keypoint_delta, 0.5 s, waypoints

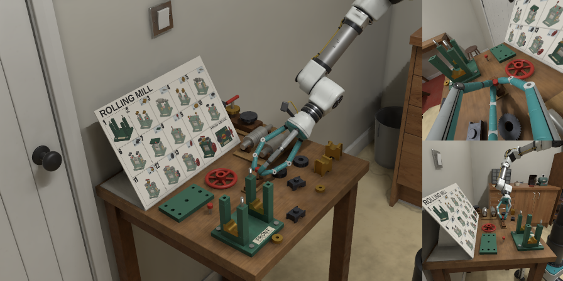R 87 917 1270, -70 50 -51, -8 65 75, 9, tips 0 -5 200, 16 11 202, -6 5 199. Base. Camera 972, -3 54 84, 100 6 0

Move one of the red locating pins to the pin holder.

R500508500499505507500493494t500504498i491493497m504499498 B500500500
